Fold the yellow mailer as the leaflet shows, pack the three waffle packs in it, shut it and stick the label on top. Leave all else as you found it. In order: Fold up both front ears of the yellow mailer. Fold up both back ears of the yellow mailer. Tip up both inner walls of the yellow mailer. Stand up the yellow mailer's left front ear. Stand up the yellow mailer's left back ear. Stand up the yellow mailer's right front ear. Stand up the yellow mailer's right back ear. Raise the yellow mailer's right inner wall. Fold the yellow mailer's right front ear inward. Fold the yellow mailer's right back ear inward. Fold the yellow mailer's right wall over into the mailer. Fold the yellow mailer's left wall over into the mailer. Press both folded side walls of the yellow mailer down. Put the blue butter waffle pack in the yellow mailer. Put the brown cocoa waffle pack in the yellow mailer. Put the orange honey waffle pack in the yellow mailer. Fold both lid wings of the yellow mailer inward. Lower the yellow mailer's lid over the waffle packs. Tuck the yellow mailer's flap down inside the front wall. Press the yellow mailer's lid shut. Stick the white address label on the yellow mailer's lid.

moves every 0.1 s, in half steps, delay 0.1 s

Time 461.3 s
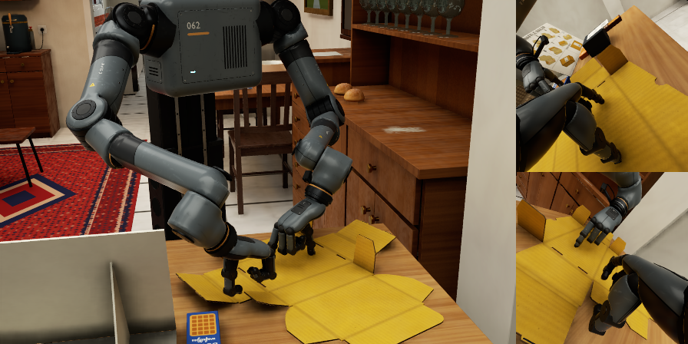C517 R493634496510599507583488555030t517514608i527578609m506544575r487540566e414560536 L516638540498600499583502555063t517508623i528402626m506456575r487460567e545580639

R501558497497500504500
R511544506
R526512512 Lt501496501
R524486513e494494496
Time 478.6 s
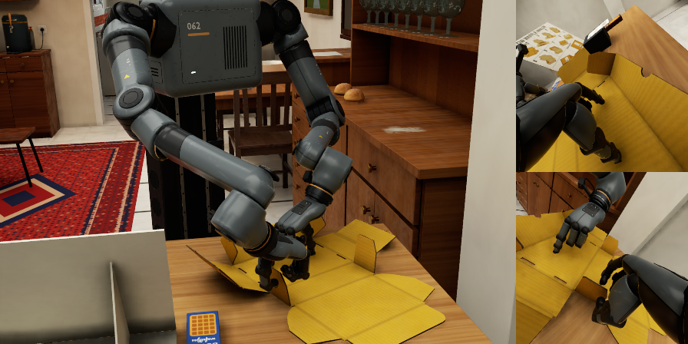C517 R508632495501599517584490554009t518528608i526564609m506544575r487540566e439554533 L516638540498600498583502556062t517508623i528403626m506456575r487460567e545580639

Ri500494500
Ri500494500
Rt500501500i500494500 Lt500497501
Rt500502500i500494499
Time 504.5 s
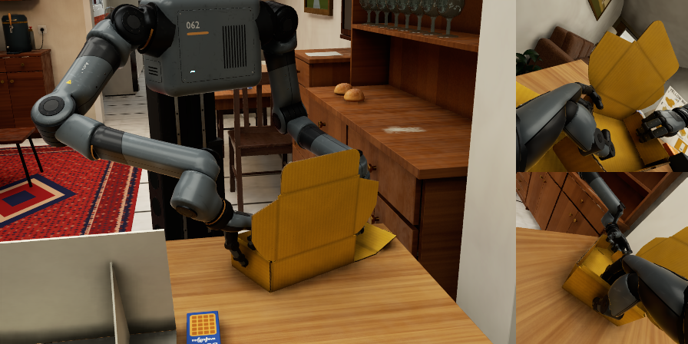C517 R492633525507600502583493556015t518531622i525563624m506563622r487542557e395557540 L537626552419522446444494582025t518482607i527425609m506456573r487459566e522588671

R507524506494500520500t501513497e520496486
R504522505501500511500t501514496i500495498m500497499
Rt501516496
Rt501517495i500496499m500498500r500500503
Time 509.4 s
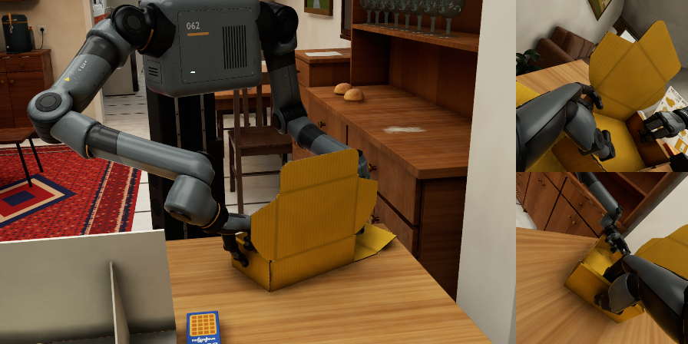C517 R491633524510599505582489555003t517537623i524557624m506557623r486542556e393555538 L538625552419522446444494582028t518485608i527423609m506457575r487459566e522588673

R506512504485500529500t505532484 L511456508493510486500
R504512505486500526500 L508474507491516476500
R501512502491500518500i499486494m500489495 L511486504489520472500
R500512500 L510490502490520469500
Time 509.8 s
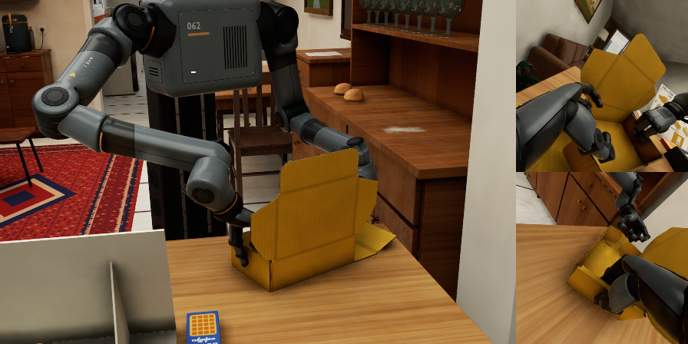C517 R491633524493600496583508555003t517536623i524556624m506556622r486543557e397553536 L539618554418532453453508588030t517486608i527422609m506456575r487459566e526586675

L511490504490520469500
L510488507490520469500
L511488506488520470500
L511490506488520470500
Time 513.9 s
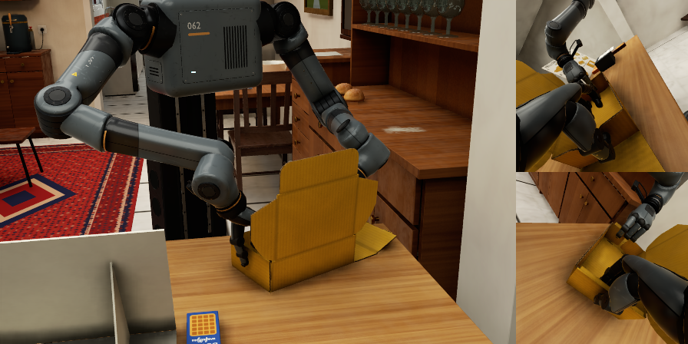C517 R491633524493600495583509555003t517536623i524556624m506556622r486543556e397553536 L529629555478596486581526553031t517486608i527422609m506456575r487459566e550580658

L446500483t500499499
L454496495
L494484501
L536470501
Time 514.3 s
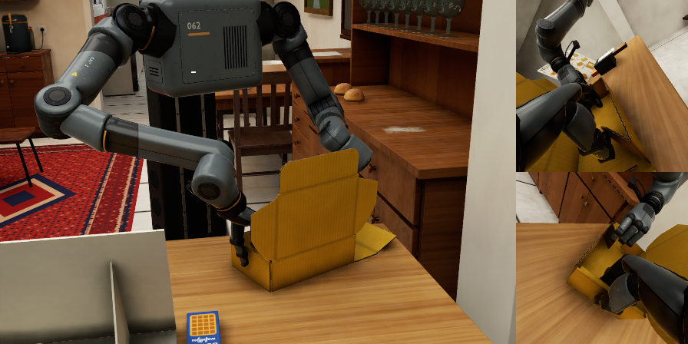C517 R491633524493600495583508555003t517536623i524556624m506556622r486543556e397553536 L521628553478597486580526553030t517485608i527422609m506456575r487459566e548581658

Rt506535481 L557448509
L564436519e527482516
L574452527502500499500e525482521
L587480535
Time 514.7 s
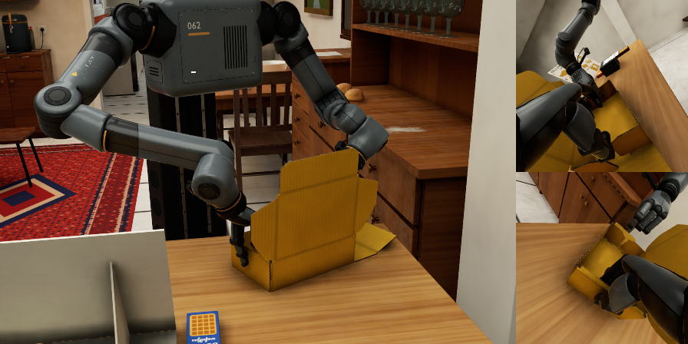C517 R491633524493600495583508555003t517536623i524556624m506556622r486543556e397553536 L535616557479597485581526553029t517485608i527422609m506456575r487459566e553577661

L595496537
L597502537502500499500
L594508536
L588520538
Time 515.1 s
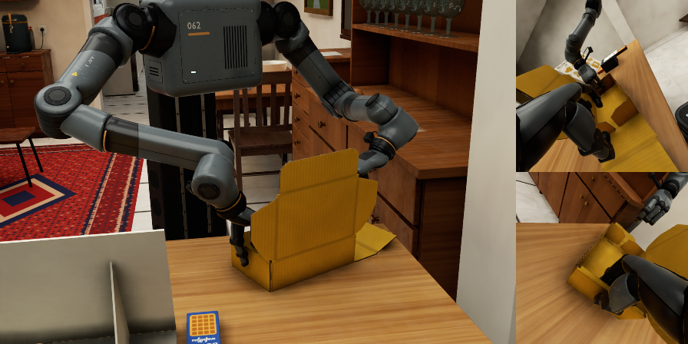C517 R491633524493600495583508555003t517536623i524556624m506556622r486543556e397553536 L555616565480597486581525553029t517485608i527422609m506456575r487459566e559573666

L574544536502500499500
L556566531
Rm500493498 L530574517
L508568503502500499500
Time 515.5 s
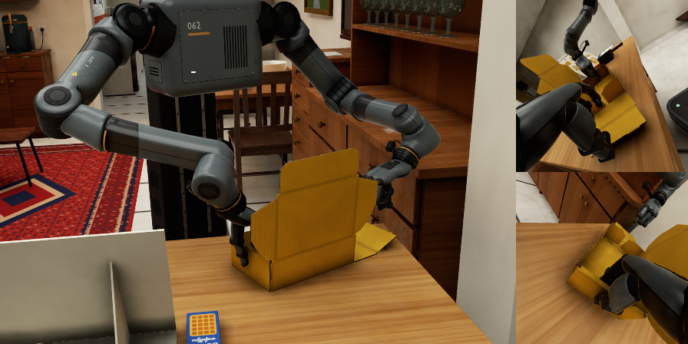C517 R491633524493600495583509555003t517536623i524556624m506556623r486543556e397553536 L567628572479597486581525554029t517485608i527422609m506456575r487459566e559572666

L498542496
hold
hold
hold
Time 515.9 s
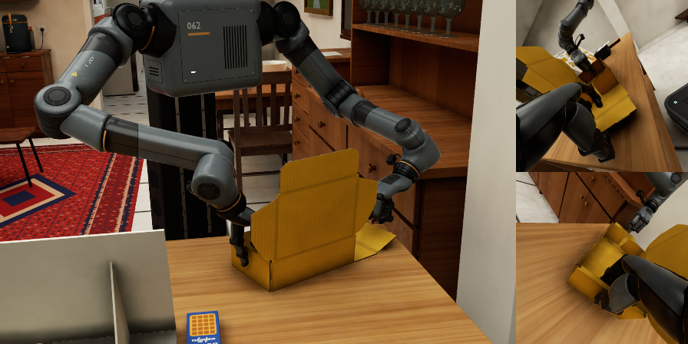C517 R491633524493600495583508555003t517537623i524556624m506556623r486543556e397553536 L567633572480597486581524554029t517485608i527422609m506456575r487459566e559573664

L499526498
L495548494
L482536484
L469510477499500503500
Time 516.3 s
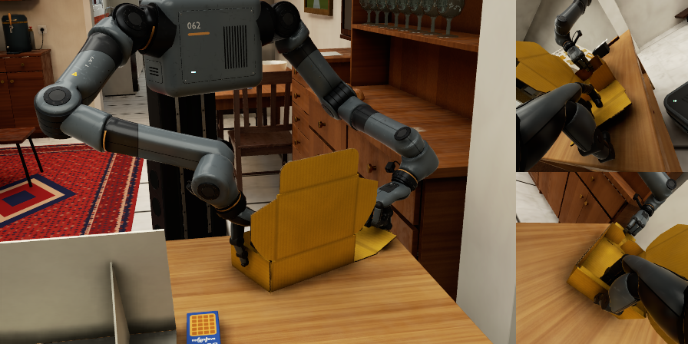C517 R491633524493600495583509555003t517537623i524556624m506556623r486543556e397553536 L565639570479597486581525554029t517485608i527422609m506456575r487459566e557575661

L467494476497500504500
L467484478494500507500
L474464481492500515500
L480446485488500521500t500501500
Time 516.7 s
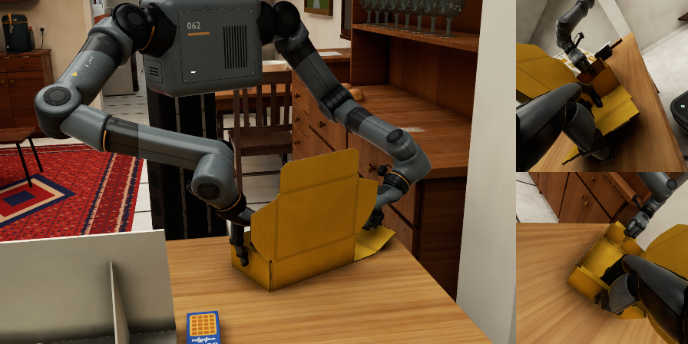C517 R491633524493600495583509555003t517537623i524556624m506556623r486543556e397553536 L557633565472594481578534552029t517485608i527422609m506456575r487459566e555576661

L476436482484500523500
L470432479484500523500
L460434472488500521500
L454440468489500518500
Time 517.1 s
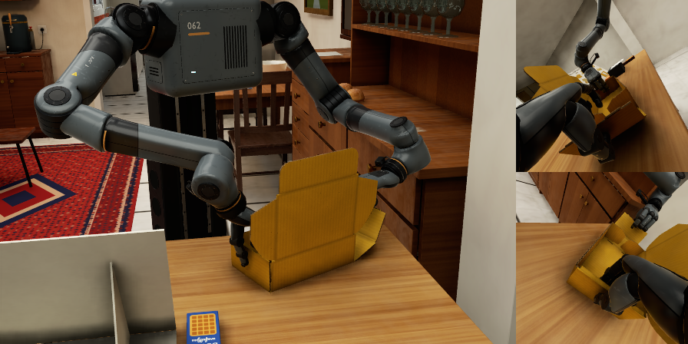C517 R491633524493600495583509555003t517537623i524556624m506556623r486543556e397553536 L550619560458586472572551548030t517486608i527422609m506456575r487459566e553577661

L453454467492500515500
L457464469493500510500
L462464471500500500500t500499500r500501500
L470456474507500490500
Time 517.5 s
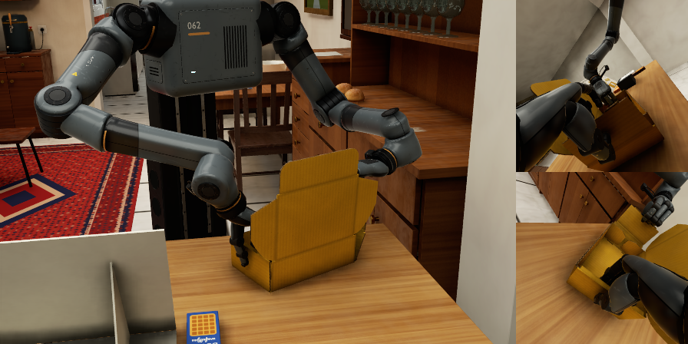C517 R491633524493600495583509555003t517536623i524556624m506556623r486543556e397553536 L542611555454583470570555546031t517487608i527422609m506456575r487459567e551579660

L475442474512500483500t500498499
L478434477515500480500
L492438488511500482500
L507450501507500488500
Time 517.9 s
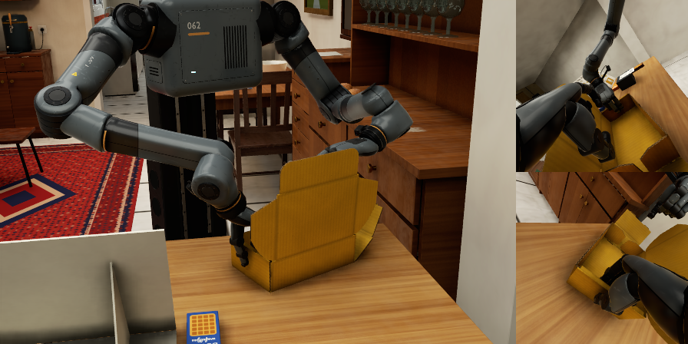C517 R491633524493600495583508555003t517537623i524556624m506557623r486543556e397553536 L538597552467592478577539551029t517485608i527422609m506456575r487460567e557575657

L511472504504500494500
Lt500501500
L501500497
hold
hold
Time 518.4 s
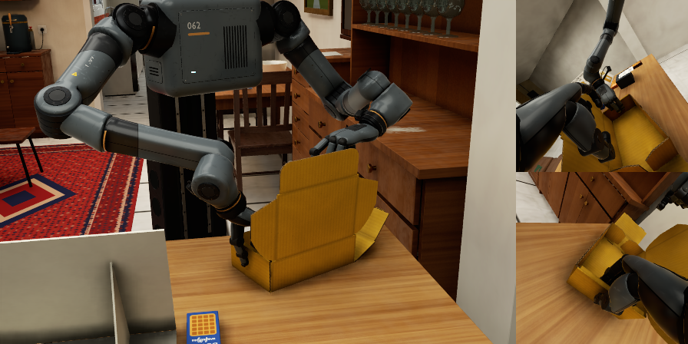C517 R491633524493600495583508555003t517537623i524556624m506557623r486543556e397553536 L539594552469593479577538551030t517485608i527421609m506456575r487460567e559574657

hold
Lt500500501i500499502
Lt500504507i500494510m500499511
Lt499513514i501483515m500485534
Lt500523513i502479512m500455546
Lt500523506i501484505m500442535
Lm500457514
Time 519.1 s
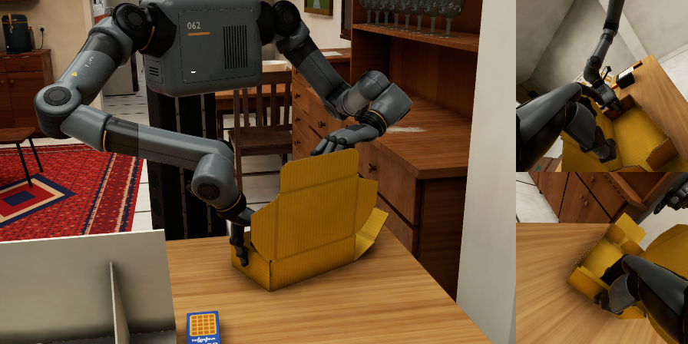C517 R491633524493600495583508555003t517537623i524556624m506557623r486543556e397553536 L539594552469593479577538551082t517507623i529398624m506418623r487460567e559574657

Rt507535481m500492497 Li500496499m500475502
Li500497499m500490500
hold
hold
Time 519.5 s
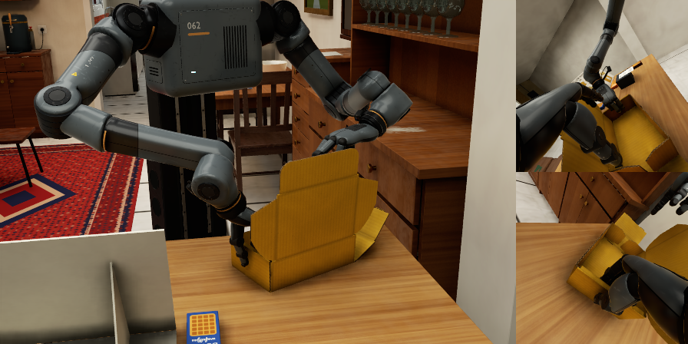C517 R491633524493600495583508555003t517537623i524556624m506557623r486543556e397553536 L539594552469593479577538551096t517513622i529394623m506393625r487460567e559574657

hold
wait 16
L517520518496500506500t500495502i500503501m500501500
L536538539493500512500t500487502i499511502m500506500
L551548553493500512500t500482501i498516501m500511499
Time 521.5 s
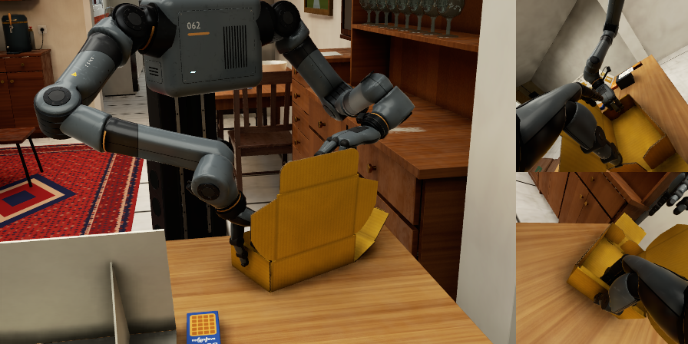C517 R491633524493600495583508555003t517537623i524556624m506557623r486543556e397553536 L542598556465591476576542550095t517508623i529398625m506395625r487460567e557575661

L563544559495500509500t500486500m500511500
L573530561502500499500t500490500i499509500m500512500
L580514558508500489500t500494500i500504500m500512500
L584506553512500483500t500495500i500505500m500511500
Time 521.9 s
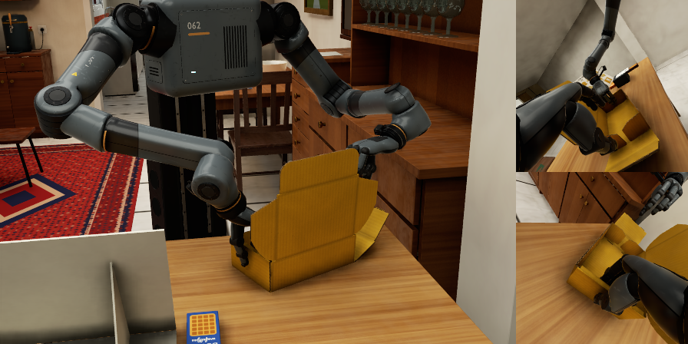C517 R491633524493600495583508555003t517537623i524556624m506557623r486543556e397553536 L559604571466591477576541550062t517491624i527413625m506413624r487460567e558573670

L582508552514500482500m500505500
L571530544515500480500t500498500i500504500m500504500
L555556534515500480500t500495500i500502500r500500499
L527578516510502484500t500499500i500502500r500500499
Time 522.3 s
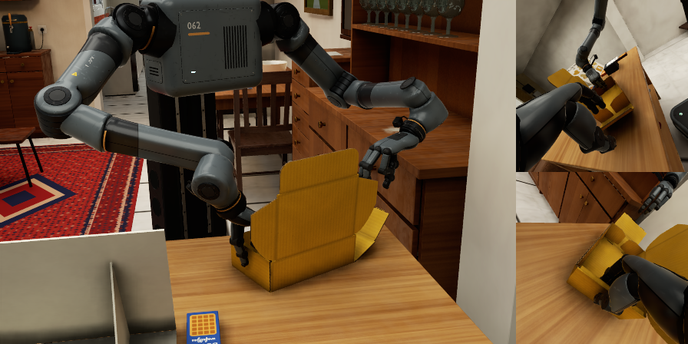C517 R491633524493600495583509555003t517537623i524556624m506557623r486543556e397553536 L573613580479597486581525554053t517487624i527417625m506418625r487460567e562568673

L501588497t500496500i500502500m500502500
L475572481496500506500t500502500i500501500m500499500r500500501
L460544472488500521500m500499500r500500501
L459512473480500529500
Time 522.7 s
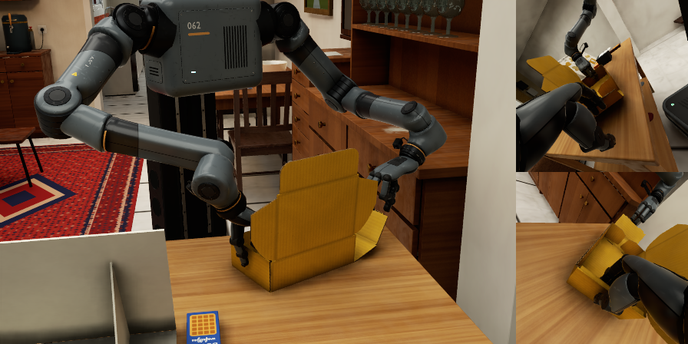C517 R491633524493600495583509555003t517537623i524556624m506557623r486543556e397553536 L568625576471594481578535552053t517488624i527418625m506420624r487460567e559572669

L465490477479500532500
L467480478479500532500
L467480476479500532500m500498501
L461482474481500531500
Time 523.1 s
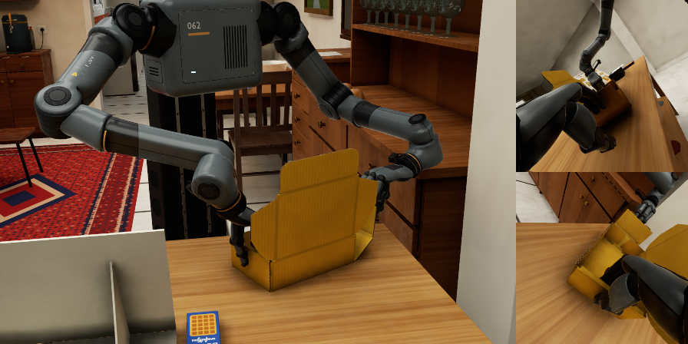C517 R491633524493600495583509555003t517537623i524556624m506557623r486543556e397553536 L561621571453582469569557545054t517489623i527418625m506418625r487460567e555576665

L457482469481500531500m500499500
L448486465482500528500
L441490459483500525500
L438500456488500521500
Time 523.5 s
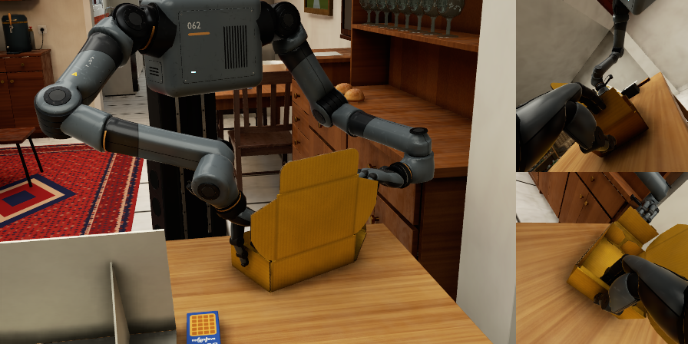C517 R491633524493600495583509555003t517537623i524556624m506557623r486543556e397553536 L548618563436564458553577535054t517489624i527419625m506417625r487460567e549580659

L439508458492500515500i500498500
Rt506536480i499487495 L446518465500500500500
L458524471510500484500i500499500
L473522480517500475500m500501500
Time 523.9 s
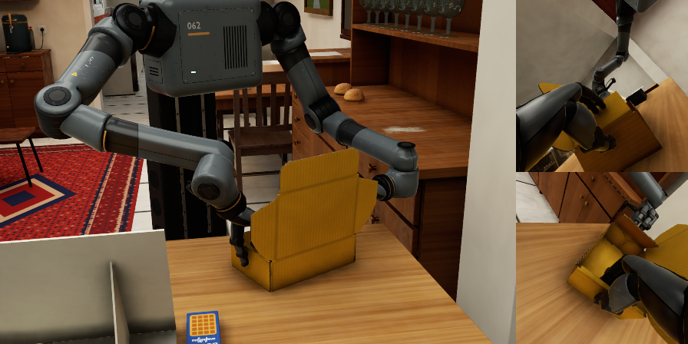C517 R491633524493600495583509555003t517537623i524556624m506557623r486543556e397553536 L538621556438567460556574537055t517489624i527417625m506417624r487460567e544583655

L483516488519500469500t500499500
L489510492520498467500i500501500m500501500
L490508493521498468500m500502500e521490517
L492508493521500468500
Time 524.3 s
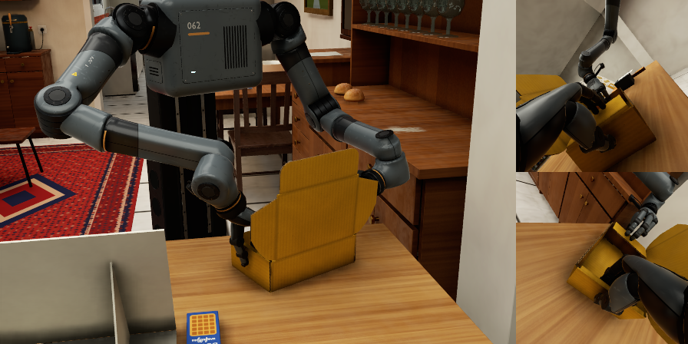C517 R491633524493600495583508555003t517537623i524556624m506557623r486543556e397553536 L536624555454583469569556546054t517488624i527418625m506418624r487460567e547582658

L495508494521500468500t500497500i500503500m500500501
L493506494521500468500t500495500m500502500r500500499
L492506493521500468500t500493500i500503500r500500498
L495508494521500468500t500494500i500503500m500504500r500500497
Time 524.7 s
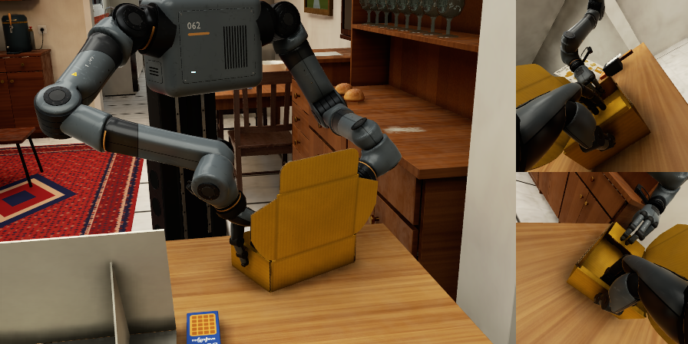C517 R491633524493600495583509555003t517537623i524556624m506557623r486543556e397553536 L535626554478596485580527554048t517484624i526421625m506420624r487460566e551579658

L496510495519500469500t500494500i500503500m500504500
L501512497517502475500t500494499i500503500
L505512502513502481500t500494499i500503500m500503500
L508510503509500487500t500495499i500504499m500504499
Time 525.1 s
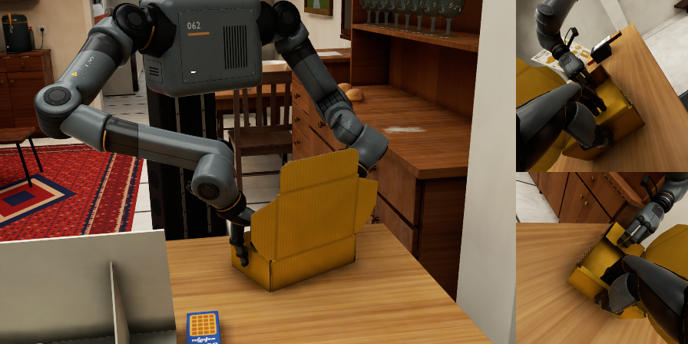C517 R491633524493600495583508555003t517537623i524556624m506557623r486543556e397553536 L535628555494600496583508555040t517480623i526424625m506423624r487460564e554578655

L508508503507500490500t500496500m500504500
L508508503506500493500i500504500m500504500
L507508501504500494500t500497500
L508508503t500497499
